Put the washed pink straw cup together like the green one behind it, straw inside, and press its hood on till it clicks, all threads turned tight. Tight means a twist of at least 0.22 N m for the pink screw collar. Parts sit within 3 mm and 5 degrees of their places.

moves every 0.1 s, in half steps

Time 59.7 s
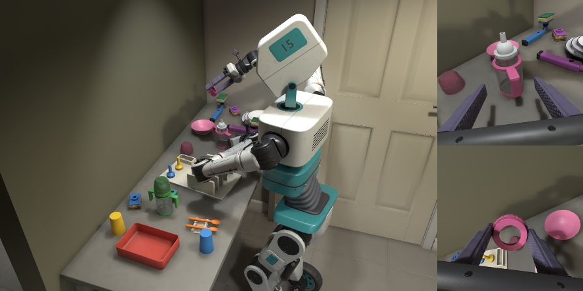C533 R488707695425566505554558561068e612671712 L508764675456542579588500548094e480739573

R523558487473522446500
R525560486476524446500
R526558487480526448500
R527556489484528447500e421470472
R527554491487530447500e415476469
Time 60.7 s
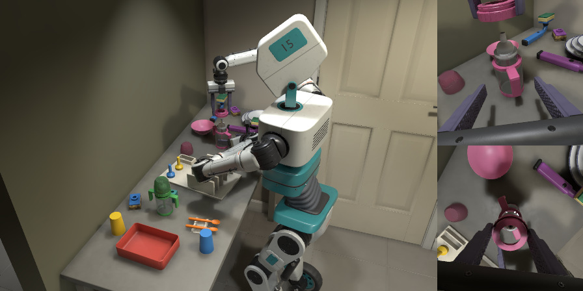C533 R500737689500600500599500513068e574662701 L508764675456542579588500548094e481739573

R503532500
R500514500
hold
R500498500500500500500
hold
R500512500e497498497 L495504510
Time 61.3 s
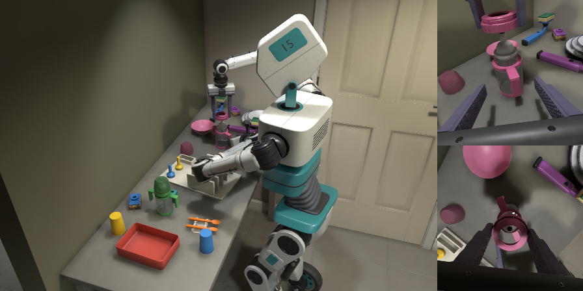C533 R501740689501600500599500513068e574663702 L508764675456542579588500548094e480739573

R500530500 L488512522
R501540499 L484516530
R500538500 L483518532
R501532501 L483516532
R500526500 L483516532
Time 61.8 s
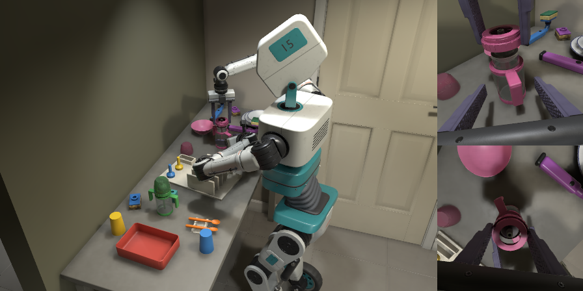C533 R501749689500600500599500513068e573666703 L504768683456542579588500548094e482739575

R501520499 L483518532
L483518532
R500500500 L484516530
L485514528
L488510519
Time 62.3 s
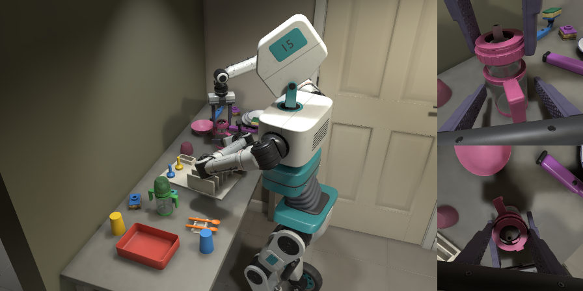C533 R501752689500600500599500513068e572668704 L500772691456542579588500548094e484739578

hold
hold
L501500499500500500465
hold
hold
hold
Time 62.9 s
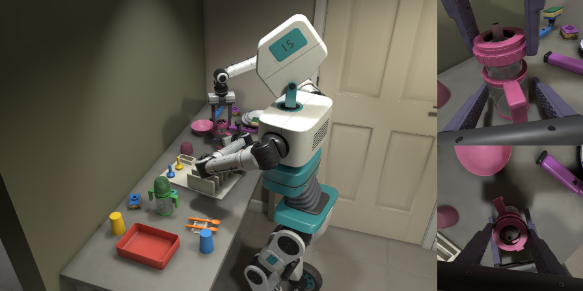C533 R501752689500600500599500513068e572667704 L498773693456542579588500548075e484739579

hold
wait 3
R500502503 L500500500500500500490
R500504503
R500506500
R500508500
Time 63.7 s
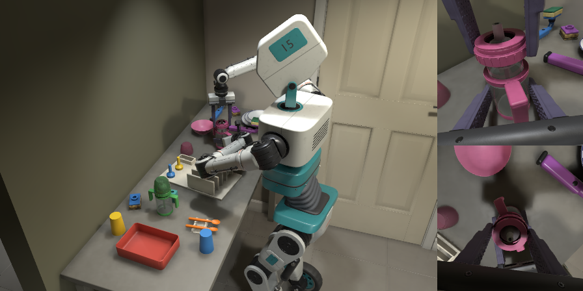C533 R501752689500600500599500513068e572668704 L499773693456542579588500548067e484739579

R500512500e497498497
R500516500
R500516500
R500512500
R500508500
